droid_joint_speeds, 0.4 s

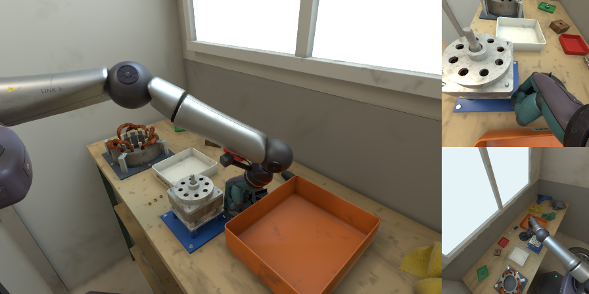R joints 20 90 -43 38 -119 -92 70, 526 -258 846, -47 -6 -88, 34 91 -25, 0, tips 21 45 80, 18 48 125, 6 44 75, -10 41 66, -22 39 59. Torso joints 798. Base. Camera 221 -652 1360, 51 69 -51, 78 -62 -5

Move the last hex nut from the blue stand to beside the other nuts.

[0.01, 0.01, 0.00, -0.02, 0.00, 0.00, 0.01, 1.00, 0.000, 0.000, 0.000, -0.002, 0.000, -0.001, 0.000, 0.000, 0.000, 0.000, 0.000, 0.000, 0.000, 0.000, 0.000, 0.000, 0.000, 0.000, 0.000]
